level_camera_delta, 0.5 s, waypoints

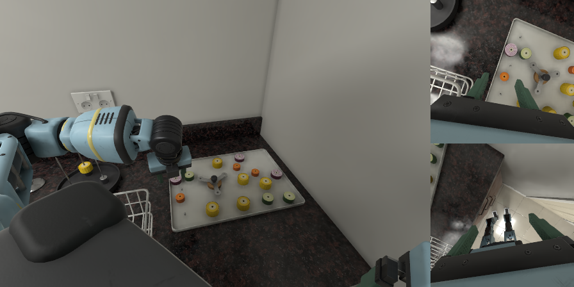R 241 300 62, 7 99 10, 82 0 -57, 110. L -137 426 445, -13 93 33, 94 0 35, 57. Base. Head 35 34. Camera 553, 0 56 83, 100 0 0

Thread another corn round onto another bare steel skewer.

R500500500500500500500 L619547460500543500500 B500500500 E500500
